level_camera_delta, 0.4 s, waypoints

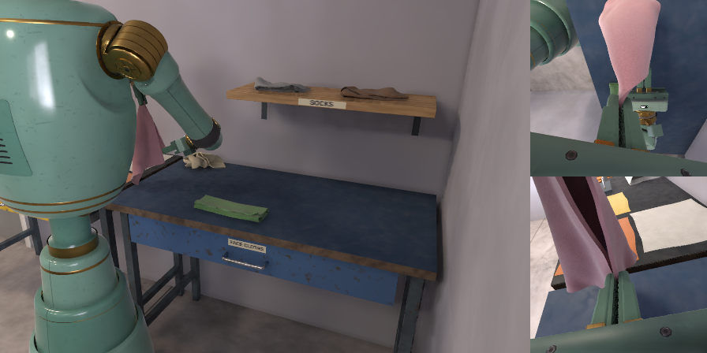R -361 462 1444, -84 41 35, 39 0 92, 3. L -431 279 1431, 28 93 -24, 65 0 76, 3. Base. Camera 1390, 1 36 93, 100 -2 0

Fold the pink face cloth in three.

R503495498499500496501 L499500501501511500501 B500500500
